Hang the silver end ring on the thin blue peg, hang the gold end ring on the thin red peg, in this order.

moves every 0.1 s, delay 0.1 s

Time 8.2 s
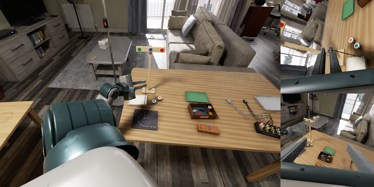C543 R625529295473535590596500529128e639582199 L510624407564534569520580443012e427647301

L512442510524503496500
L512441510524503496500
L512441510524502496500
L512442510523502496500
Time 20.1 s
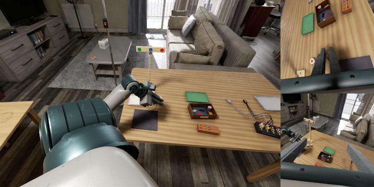C543 R624529295473535590596500529128e639582199 L535643385567570526496539408011e430639326

L505461538520492487500
L504461535520492487500
L503461531520491487500
L502460527520491487500
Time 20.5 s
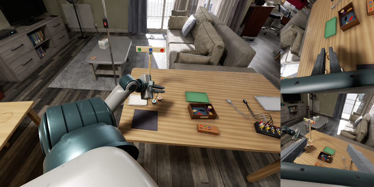C543 R624529295473535590596500529128e639582199 L537630399572551547511558419011e434643323

L501460523520491487500
L499460519520491487500
L498460515520491486500
L497460511520491486500
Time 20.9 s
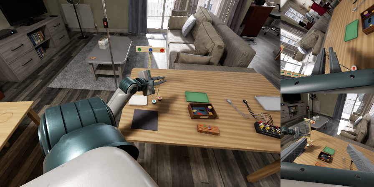C543 R624529295473535590596500529128e639582199 L538617408573528563528572436011e440648317

L496459508520492487500
L495459506520492487500e538517473
L494460505520492487500e548518471
L495460504519491486500e556517471
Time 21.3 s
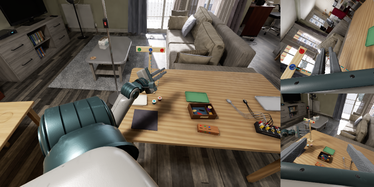C543 R624529295473535590596500529128e639582199 L537604412568501573544579457011e449654309

L495460505519491487500e554512479
L495460508516493489500e547506491
L496463512513494491500e540502503
L497471514508496494500e528499512
